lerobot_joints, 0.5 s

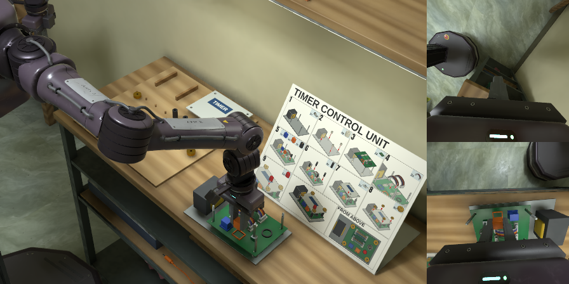R joints 92 102 -115 85 -67 2 -100, 273 -624 76, 0 0 -100, 11 99 0, 21. L joints 110 49 -129 107 -64 6 -108, 454 250 137, 0 -1 -100, 96 29 0, 0. Torso joints 762. Base. Camera -636 -1239 1307, 59 45 -66, 61 -80 0
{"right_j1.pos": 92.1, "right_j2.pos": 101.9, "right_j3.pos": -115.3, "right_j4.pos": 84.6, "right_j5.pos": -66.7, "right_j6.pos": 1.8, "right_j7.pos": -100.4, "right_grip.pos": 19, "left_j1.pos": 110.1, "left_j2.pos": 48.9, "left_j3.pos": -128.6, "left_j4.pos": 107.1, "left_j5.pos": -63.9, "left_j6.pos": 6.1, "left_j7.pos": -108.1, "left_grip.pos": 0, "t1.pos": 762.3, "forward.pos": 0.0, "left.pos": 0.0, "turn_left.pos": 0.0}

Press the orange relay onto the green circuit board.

{"right_j1.pos": 90.4, "right_j2.pos": 100.2, "right_j3.pos": -118.2, "right_j4.pos": 83.3, "right_j5.pos": -62.2, "right_j6.pos": 3.2, "right_j7.pos": -99.7, "right_grip.pos": 0, "left_j1.pos": 110.1, "left_j2.pos": 48.9, "left_j3.pos": -128.6, "left_j4.pos": 107.1, "left_j5.pos": -63.9, "left_j6.pos": 6.1, "left_j7.pos": -108.1, "left_grip.pos": 0, "t1.pos": 762.3, "forward.pos": 0.0, "left.pos": 0.0, "turn_left.pos": 0.0}
